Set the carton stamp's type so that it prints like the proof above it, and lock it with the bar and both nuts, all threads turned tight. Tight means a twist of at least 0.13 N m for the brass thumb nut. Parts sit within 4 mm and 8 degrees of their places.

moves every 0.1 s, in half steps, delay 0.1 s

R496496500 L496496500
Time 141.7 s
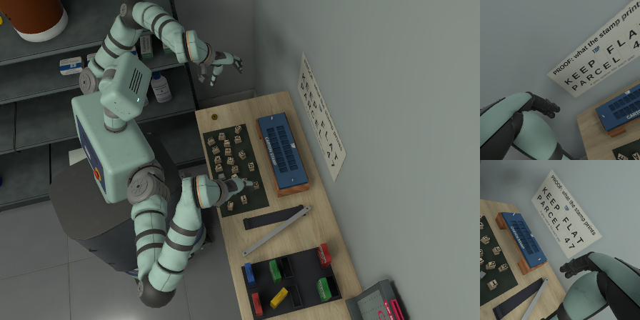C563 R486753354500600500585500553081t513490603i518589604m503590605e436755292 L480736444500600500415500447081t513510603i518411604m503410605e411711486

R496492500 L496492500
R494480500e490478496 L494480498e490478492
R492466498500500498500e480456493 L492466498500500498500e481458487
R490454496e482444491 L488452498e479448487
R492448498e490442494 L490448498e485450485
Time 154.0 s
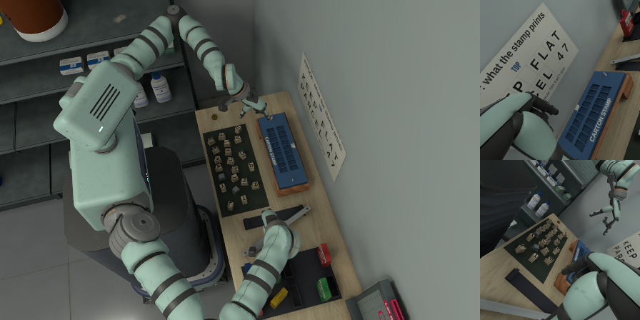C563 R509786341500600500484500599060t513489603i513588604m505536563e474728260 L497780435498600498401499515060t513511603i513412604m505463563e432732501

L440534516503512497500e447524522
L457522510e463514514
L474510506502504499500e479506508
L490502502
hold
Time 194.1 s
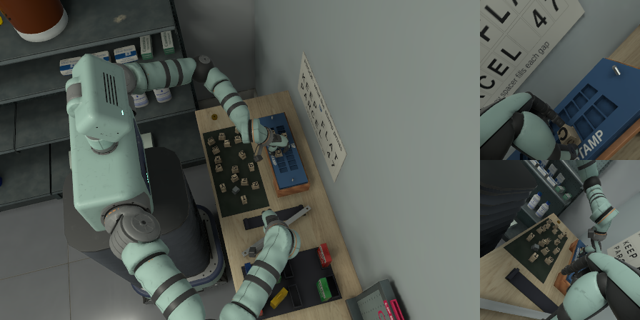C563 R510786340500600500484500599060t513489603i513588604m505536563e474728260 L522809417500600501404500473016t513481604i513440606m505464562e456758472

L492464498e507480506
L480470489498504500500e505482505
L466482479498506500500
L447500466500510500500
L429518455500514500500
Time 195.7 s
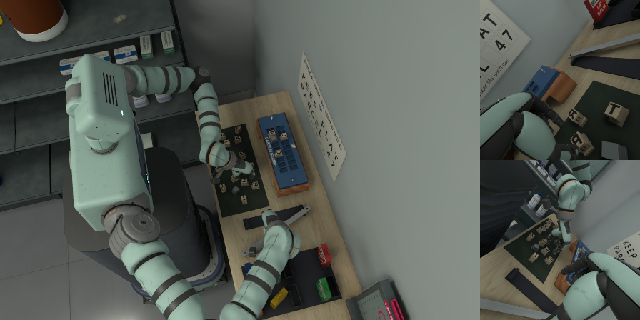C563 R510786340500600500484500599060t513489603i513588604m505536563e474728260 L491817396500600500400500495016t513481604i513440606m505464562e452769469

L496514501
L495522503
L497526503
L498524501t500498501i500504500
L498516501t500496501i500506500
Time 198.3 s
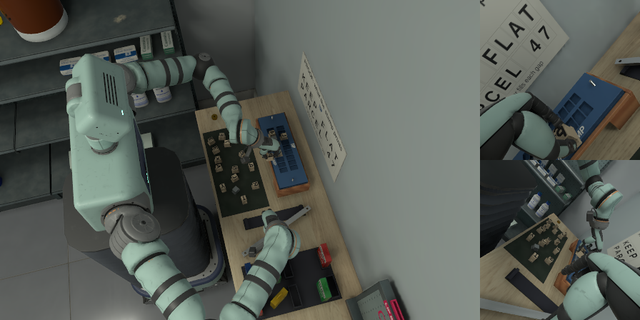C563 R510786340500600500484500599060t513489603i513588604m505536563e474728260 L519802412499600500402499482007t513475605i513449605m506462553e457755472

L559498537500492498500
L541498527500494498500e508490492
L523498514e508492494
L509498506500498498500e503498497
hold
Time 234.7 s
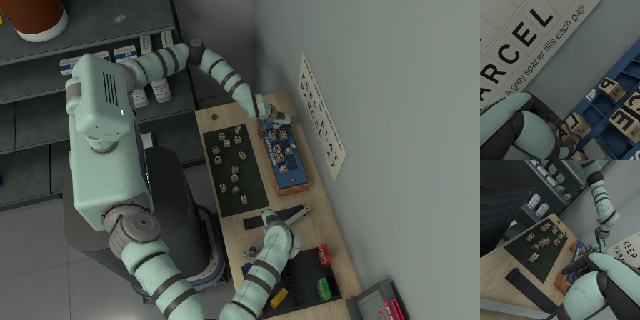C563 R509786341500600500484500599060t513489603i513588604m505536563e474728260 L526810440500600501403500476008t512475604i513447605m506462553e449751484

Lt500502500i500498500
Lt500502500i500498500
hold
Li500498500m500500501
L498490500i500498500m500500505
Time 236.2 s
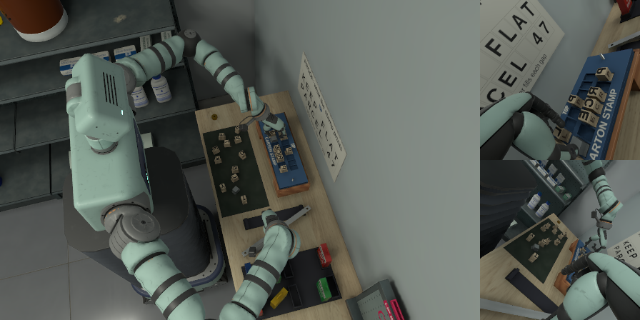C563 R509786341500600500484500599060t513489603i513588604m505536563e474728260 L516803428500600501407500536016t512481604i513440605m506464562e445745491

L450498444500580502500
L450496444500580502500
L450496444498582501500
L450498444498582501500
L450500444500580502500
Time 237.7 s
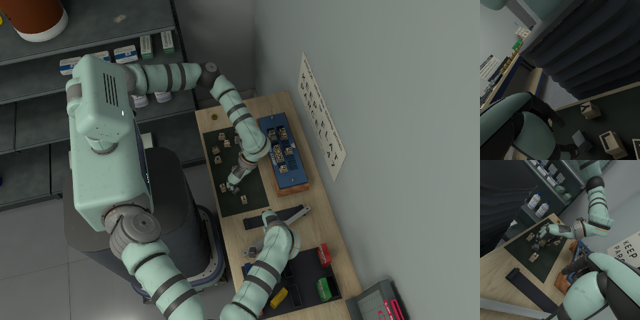C563 R510786340500600500484500599060t513489603i513588604m505536563e474728260 L483817389500600500568500573016t512481604i513440605m506464562e462757463

hold
hold
L500502500
L500508500
L498516501
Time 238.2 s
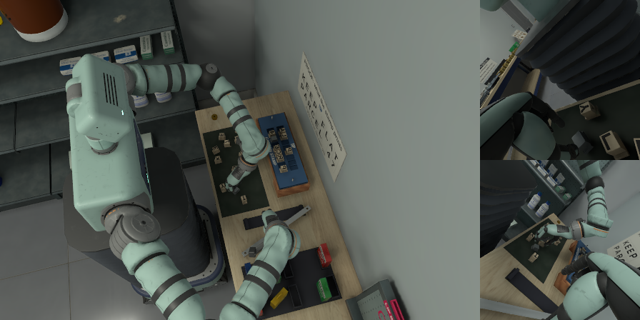C563 R510786340500600500484500599060t513489603i513588604m505536563e474728260 L483818389500600500569500573016t512481604i513440605m506464562e462758462

L496522501
L496526499500502500500
L498526500t501499500i500502500
L498518501t501496500i500504500
L498510501
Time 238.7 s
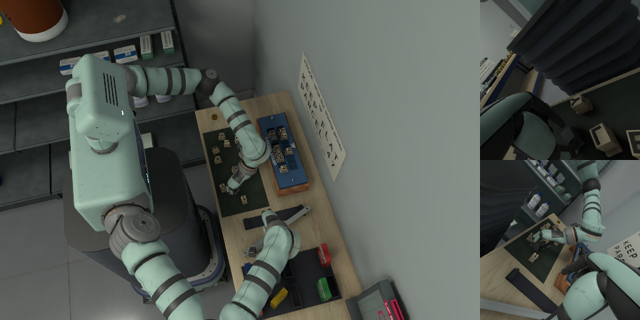C563 R510786340500600500484500599060t513489603i513588604m505536563e474728260 L483825389500600500569500572015t513480604i513442605m506464562e460762460

Li500504500
Lt500498500i500504500
Lt500498500i500504500
Li500504500
Lt499497500i500504500
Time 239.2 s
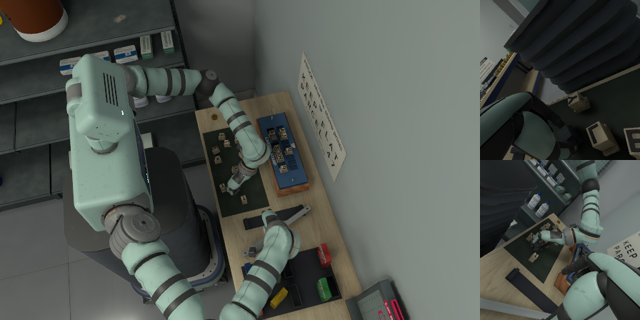C563 R509786340500600500484500599060t513489603i513588604m505536563e474728260 L483826389500600500569500572009t513477604i513447605m506464562e460762460

Lt499500500i500501499
L498496501t500496499i501505498m500500499
L498488501t501492498i501509497m500500497
L498478501t501490497
L500460502500498500500i501509498m500500497
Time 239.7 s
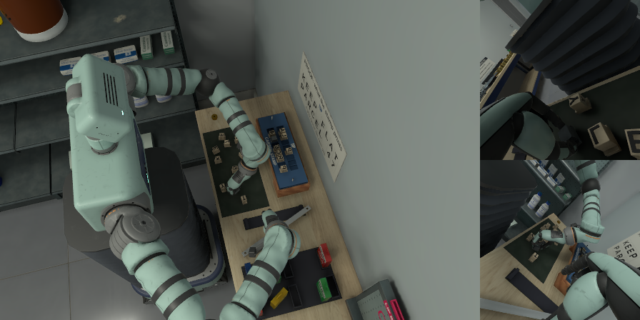C563 R510786340500600500484500599060t513489603i513588604m505536563e474728260 L483823389500600500569500572007t513476604i513449605m506464560e461761461

L501444504500494500500t501490498m500500497
L508432510500482500500
L518426517500468500500m500500497
L531434526500448502500
L539450534500434502500
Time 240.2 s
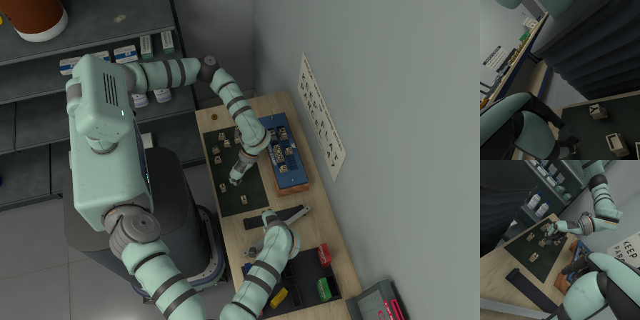C563 R510786340500600500484500599060t513489603i513588604m505536563e474728260 L487806392500600501549500587007t513475604i513448605m506463556e460751470

L546468538500426500500m500500498
L548486539500422500500e474476547
L550494539499420498500
L548496539500420498500m500499498
L548498541500420500500
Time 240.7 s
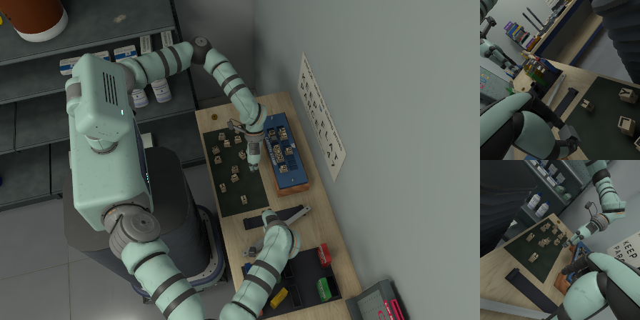C563 R509786340500600500484500599060t513489603i513588604m505536563e474728260 L501802403500600501477499597007t513475604i513448605m506463554e454744482

L548498541500420500500
L548498539500420498500
L550496539500418498500
L548498539500418498500
L548498539500420498500
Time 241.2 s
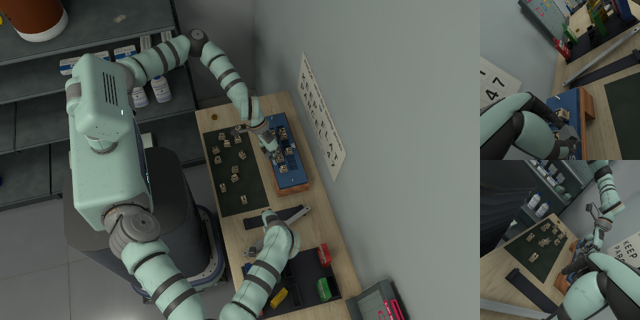C563 R509786341500600500484500599060t513489603i513588604m505536563e474728260 L515802413499600500416500554007t513475604i513448605m506462553e453742484

L550498539500420498500
L548498539502420499500
L543498535502428500500
L536496530502438499500
L524496520502456499500
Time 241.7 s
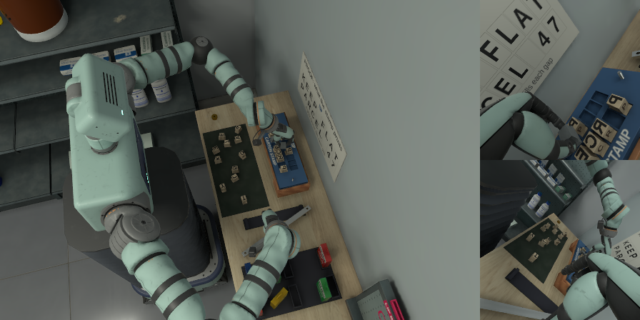C563 R510786340500600500484500599060t513489603i513588604m505536563e474728260 L528802423500600499401500488007t513475604i513448605m506462553e457745478

L513498514502474500500
L504498507502488500500
hold
hold
L496504499
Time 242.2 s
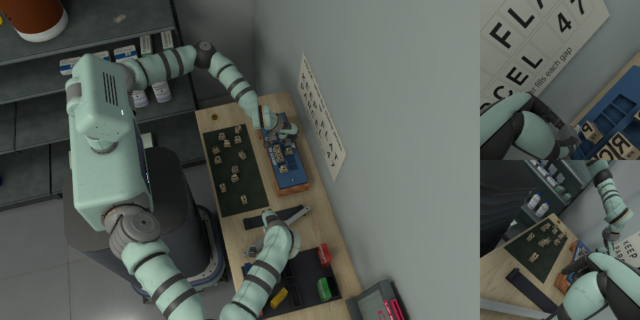C563 R509786340500600500484500599060t513489603i513588604m505536563e474728260 L530802425500600500403500476007t513475604i513448605m506462553e459745475

L494510499
L496520499
L496526499
L498524501
L497518503
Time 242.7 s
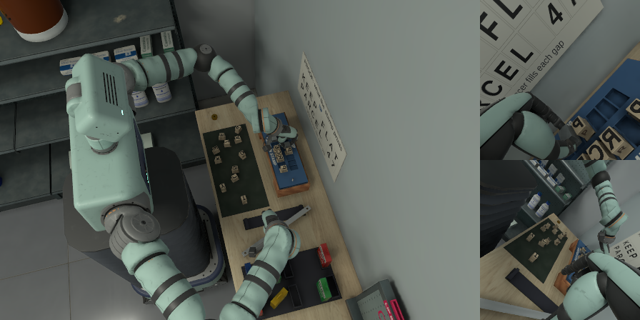C563 R510786340500600500484500599060t513489603i513588604m505536563e474728260 L530808424500600501403500476007t513475604i513448605m506462553e459749474

L496512501
L498506501
L498506501
Lt501494498i501508497
Lt500498499i500503499
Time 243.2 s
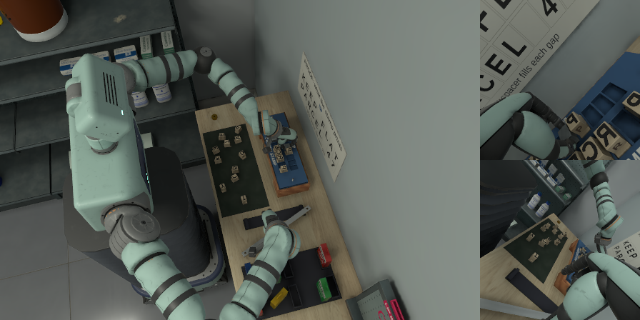C563 R509786340500600500484500599060t513489603i513588604m505536563e474728260 L530811425500600500403500476007t513475604i513448605m506462553e458750474

Lt500501500i500499500
Lt500501500i500498500
Lt500502500i500497500
Lt500502500i500497500
Lt500504500i500495500
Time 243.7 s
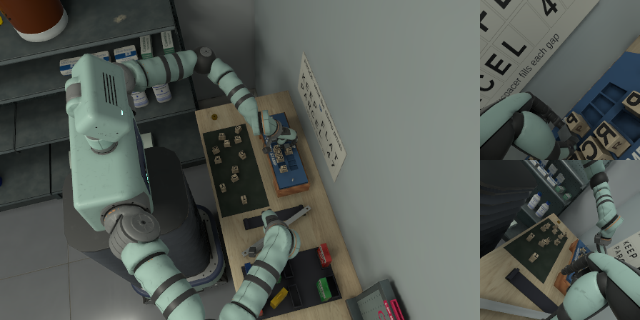C563 R509786340500600500484500599060t513489603i513588604m505536563e474728260 L530811425500600500403500476009t513476604i513447605m506462553e458750474

hold
Lt500504500i499494501
Lt500504500
L498500501i499496501
Lt500504501
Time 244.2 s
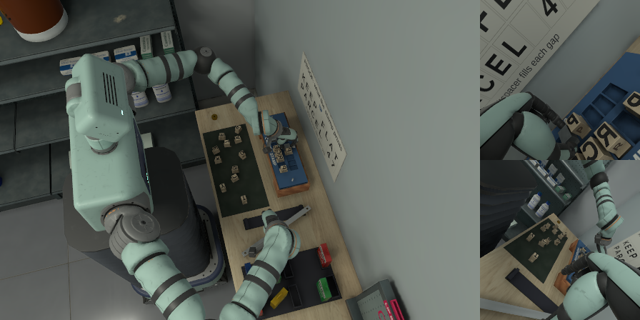C563 R509786340500600500484500599060t513489603i513588604m505536563e474728260 L530811425500600500403500476014t513479604i512443605m506462553e458750474

hold
hold
hold
L498492501
L496484501i500498501
L496470501500502498500t500501500
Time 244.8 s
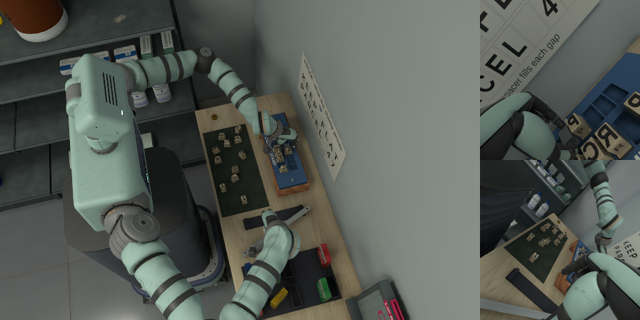C563 R510786340500600500484500599060t513489603i513588604m505536563e474728260 L530810425500600500403500476017t513481605i512440606m506462553e458749474

L494460500500506498500i501500500m500501504
L483466502500518500500t500499500m500502506
L470480503500534502500i500500499m500501507
L455490505498554500500m499500505
L442496508498568500500m499499504
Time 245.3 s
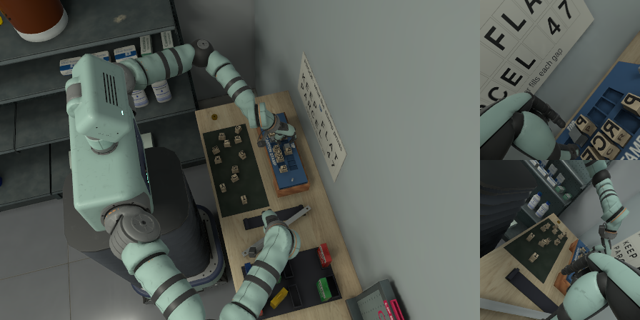C563 R509786340500600500484500599060t513489603i513588604m505536563e474728260 L526803425500600501400500496016t513481605i513440606m506464559e453745482

L436496509500576502500m500500502
L435498506500580502500m500500502e460466546
L435498506500582500500e466464537
L435496506500582500500e470470530
L435498506498582501500e476484521
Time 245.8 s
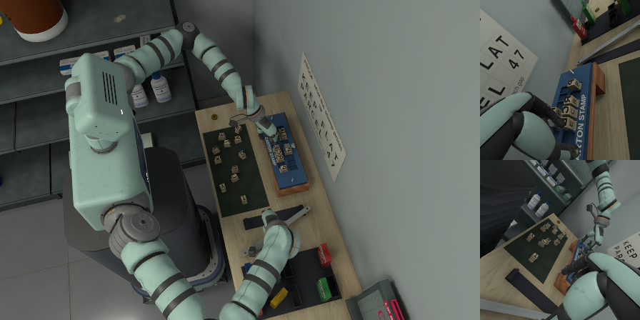C563 R509786341500600500484500599060t513489603i513588604m505536563e474728260 L509803427501600501423500564016t513481605i513440605m505464562e442738494

L435498506497582503500e480498516
L435498506500582502500
L433498506500582502500
L433496504500584502500
L433498504500584502500
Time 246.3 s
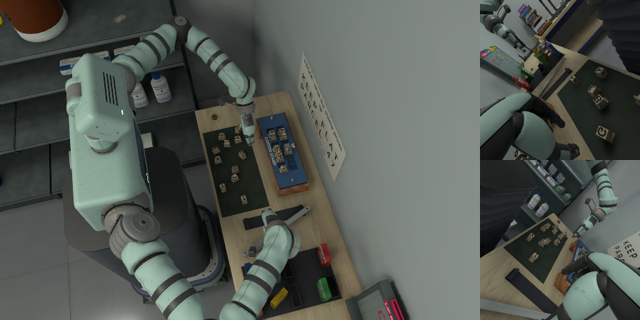C563 R509786341500600500484500599060t513489603i513588604m505536563e474728260 L491803428501600501489499599016t513481605i513440605m505464562e438740497

L433506504500584502500
L433518504500582502500
L433534506501582502500
L435544506501582502500
L441546506501574502500
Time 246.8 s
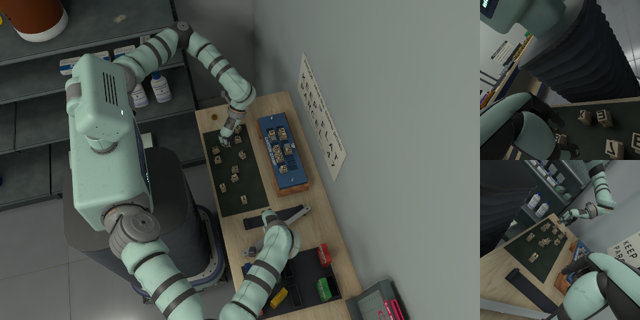C563 R509786341500600500484500599060t513489603i513588604m505536563e474728260 L473809430501600500562499578016t513481605i513440605m505464562e441745494

L450540504501562502500
L464526503500544500500
L477512500500528500500
L487504501
hold
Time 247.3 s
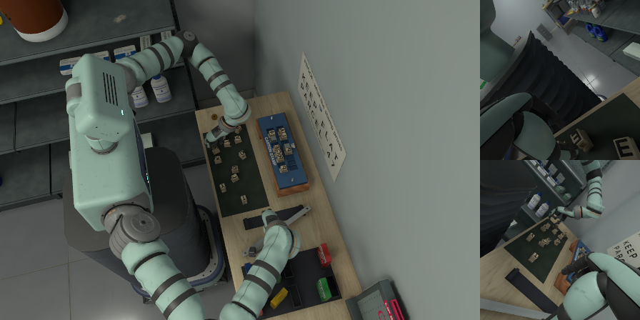C563 R509786341500600500484500599060t513489603i513588604m505536563e474728260 L464817430500600500589500545016t513481605i513440605m505464562e443749491

hold
hold
hold
L498500500e505496497
L498506500
L498514500
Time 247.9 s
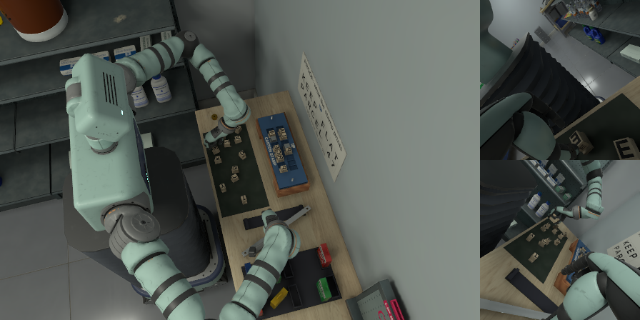C563 R509786341500600500484500599060t513489603i513588604m505536563e474728260 L464818430500600500590500544016t513481605i513440605m505464562e444749491

L496522499
L496524499
L498524501t500497500i500503500
L498516501t500495500i500505500
L498508500t500495500
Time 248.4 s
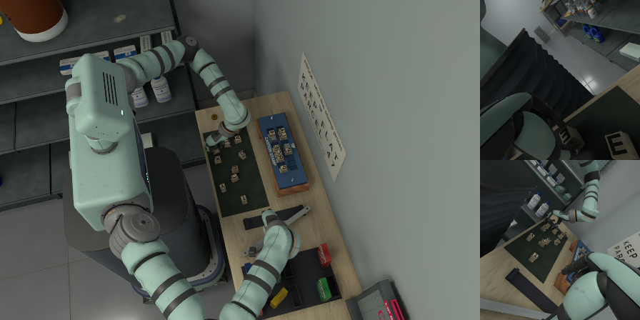C563 R509786341500600500484500599060t513489603i513588604m505536563e474728260 L463824430500600500590500544013t513479605i513442605m505464562e443753489

Lt500495500i500505500
Lt500496500i500505500
L498498501t500496500i501505500
Lt500499499i500502499
Lt500495498i501505498m500500499
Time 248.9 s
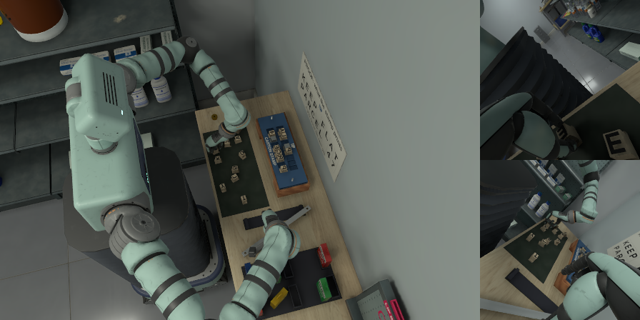C563 R509786340500600500484500599060t513489603i513588604m505536563e474728260 L463825430500600500590500544007t513475605i513446606m505464562e443754489

Lt501491497i501509497m500500497
Lt501489497i502510497
Lm500500497
L498492500m500500497
L498484500
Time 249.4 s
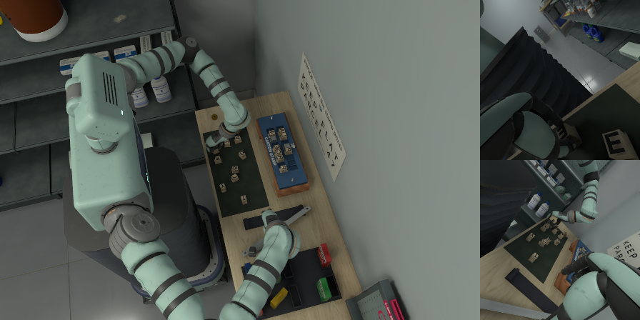C563 R509786341500600500484500599060t513489603i513588604m505536563e474728260 L463824430500600500590500544006t513474604i514447605m505464558e443753489

L500470502m500500497
L502452500500498500500
L507436498500488500500
L517426496500474500500m500500498
L535428492500456500500
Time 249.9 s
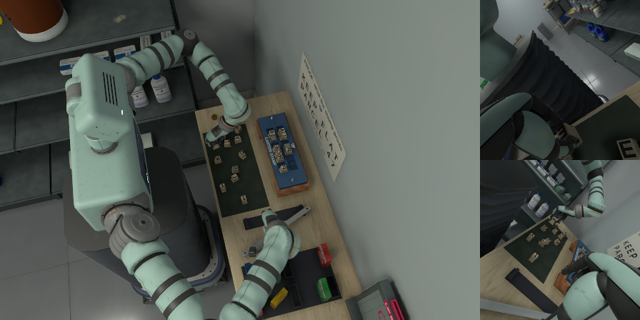C563 R509786341500600500484500599060t513489603i513588604m505536563e474728260 L466811430501600500585499553006t513474604i514447605m505464555e443745492

L549442487500440500500
L559462488500428500500m500499498
L563480487498422500500
L563492487498418500500
L564498485498418500500e495496505
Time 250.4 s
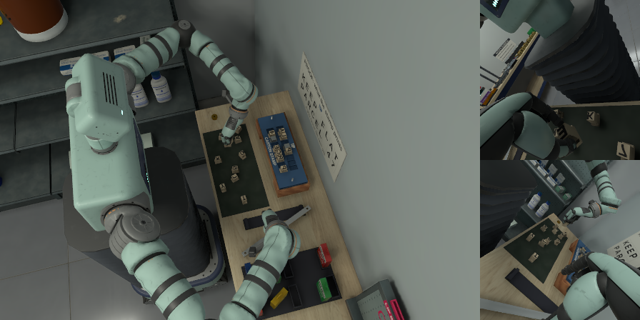C563 R510786341500600500484500599060t513489603i513588604m505536563e474728260 L482802426500600501533500595006t513474604i514447605m505463553e441741495

L565498485500418498500
L565498485500418498500
L564498485499418498500
L564498485500418498500
L564500485500418498500
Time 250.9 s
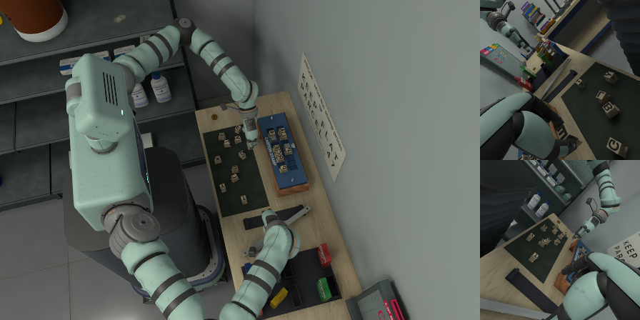C563 R509786341500600500484500599060t513489603i513588604m505536563e474728260 L500802422499600501457499590007t513474604i514447605m505463553e444736493

L564500483501418496500
L566498484501418496500t502490497
L565496485500418498500
L565498485500418498500
L566498484501418496500
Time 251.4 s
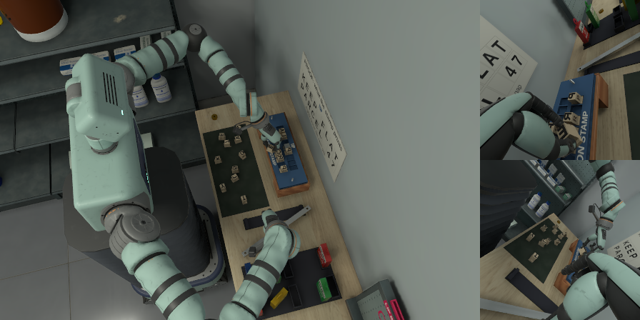C563 R509786341500600500484500599060t513489603i513588604m505536563e474728260 L519802418498600500406499535006t514474604i514447605m505463553e454739484

L561498486501422496500
L552498488503430497500
L540498489503446497500
L524498494502466499500
L513496499500482498500
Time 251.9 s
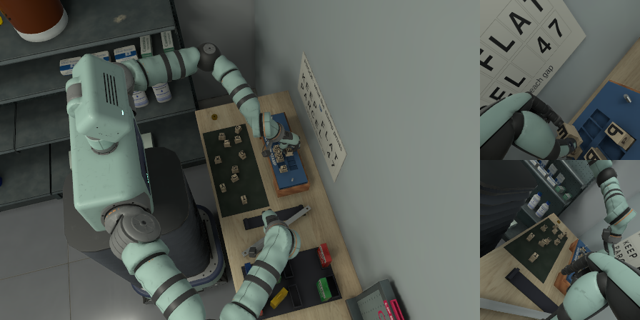C563 R510786340500600500484500599060t513489603i513588604m505536563e474728260 L532802414499600500402499479006t514474604i514447605m505463553e464742468

L504496501500492498500
hold
hold
hold
L496500501
L493502502
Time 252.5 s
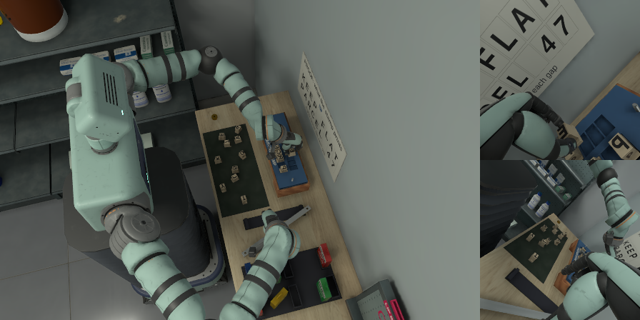C563 R510786340500600500484500599060t513489603i513588604m505536563e474728260 L533802414500600500403500476006t514474604i514447605m505463553e464743467

L493506502
L495514503500498500500
L495522503
L498524501
L498520501
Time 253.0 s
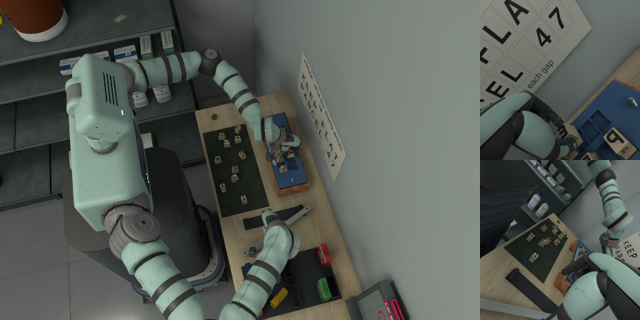C563 R509786340500600500484500599060t513489603i513588604m505536563e474728260 L532806415500600500403500475006t514474604i514447605m505463553e464746466

L498514501
L496508501
L496504501
L498502501
L498502501t501493498i500507498
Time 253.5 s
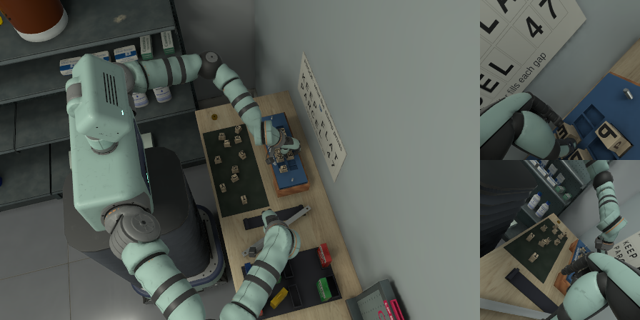C563 R509786340500600500484500599060t513489603i513588604m505536563e474728260 L532810415500600500403500475006t514474604i514447605m505463553e464747466

Lt500498499i500502499
L500498502t500501500i500499500
Lt500501500i501499500
Lt500502500i500498500
Lt500502500i500498500
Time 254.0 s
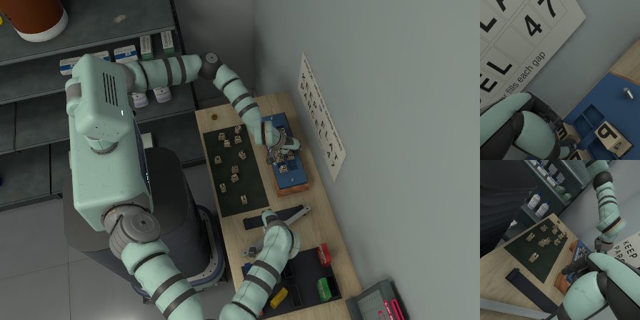C563 R509786340500600500484500599060t513489603i513588604m505536563e474728260 L532810415500600500403500475009t514475604i514445605m505463553e464748466

Li500498500
L498496501t500502500i500499500m500500502
L498488501m500501504
L496480501i500499500m500500505
L496470501t499501500i499499500m500501506
L493464504t499502500i499498500m500500505
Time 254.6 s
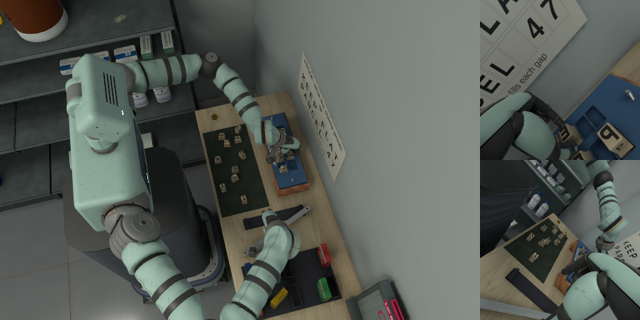C563 R510786340500600500484500599060t513489603i513588604m505536563e474728260 L532808415500600500403500475012t513478604i514443605m505463557e464746467

L477470509500502500500m500500502
L459480516500504500500m500500502e485482533
L435490527500504500500m500500502
L418494533500506500500
L404498538500506500500
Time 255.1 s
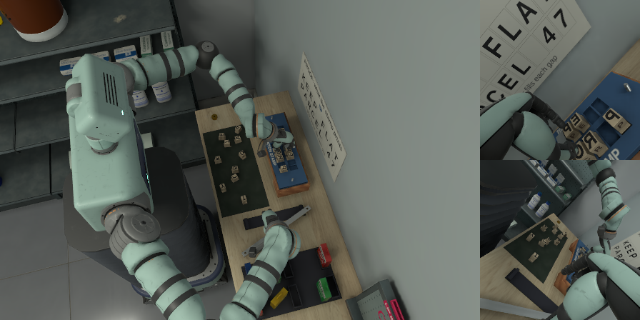C563 R510786340500600500484500599060t513489603i513588604m505536563e474728260 L521803419501600500403501478015t513480604i513441605m505464561e458742478

L399502541500506502500
L399510541500506502500
L400520539501508502500e441504555
L400534539501508502500e438508549
L400546539500506502500e433518545
